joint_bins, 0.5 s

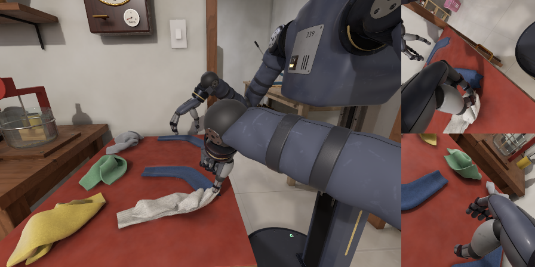R joints 15 31 -26 127 20 -88 29, 467 -170 908, 0 -1 -100, 98 18 0, 66, tips 15 6 124, 21 87 125, 4 87 125, -12 88 121, -27 88 110. L joints 20 57 -38 122 82 -66 -63, 377 171 883, 21 -4 -98, 20 98 0, 0, tips 15 -38 124, 16 -54 125, 7 -45 62, -10 -43 56, -22 -42 51. Torso joints 734. Base. Camera 417 548 1161, -1 -94 -35, -100 2 -3

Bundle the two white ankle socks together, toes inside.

128 128 128 128 128 128 128 176 128 128 128 128 128 128 128 128 128 128 128 128 128 128 128 132 127 128 126 134 121 128 0 128 128 128 128 128 128 128 128 128 128 128 128 128 128 128 128 128 128 128
